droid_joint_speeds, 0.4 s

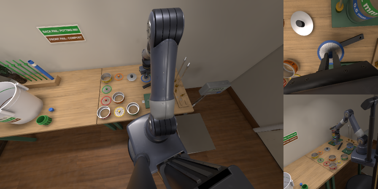R joints 15 40 95 0 45 -15, 478 -112 920, 1 0 -100, -1 -100 0, 14. Torso joints 547. Base. Head -23 61. Camera 2 128 1555, 45 -19 -87, -38 -92 0

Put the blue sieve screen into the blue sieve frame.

[0.36, -0.55, 0.77, 0.00, -0.22, -0.36, 0.93, 0.000, 0.000, 0.000, 0.000, 0.00, 0.00]
